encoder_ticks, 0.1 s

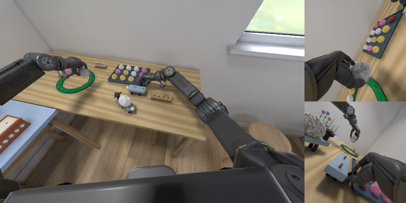R joints 56 14 -48 55 104 -52 -62, 635 25 50, 7 51 -85, 32 80 51, 5, tips 13 27 105, 13 52 106, 5 37 56, -8 34 50, -18 34 45. L joints 82 61 -83 77 87 -36 -24, 672 370 148, 37 13 -92, -79 56 -24, 28, tips 14 -11 104, 13 -65 105, 5 -38 53, -9 -36 47, -18 -35 43. Torso joints 635. Base. Camera 129 -4 517, 61 -5 -79, -8 -100 0
2679,2205,1497,2671,3235,1453,1346,5,13,27,105,13,52,106,5,37,56,-8,34,50,-18,34,45,2986,2737,1109,2922,3043,1639,1772,28,14,-11,104,13,-65,105,5,-38,53,-9,-36,47,-18,-35,43,635,0,0,2048

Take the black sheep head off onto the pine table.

2664,2262,1438,2793,3154,1603,1528,0,13,36,103,15,43,103,5,37,55,-8,35,49,-18,34,44,2985,2737,1109,2922,3043,1640,1772,13,15,-23,103,14,-54,104,5,-38,53,-9,-36,47,-18,-35,43,635,0,0,2048
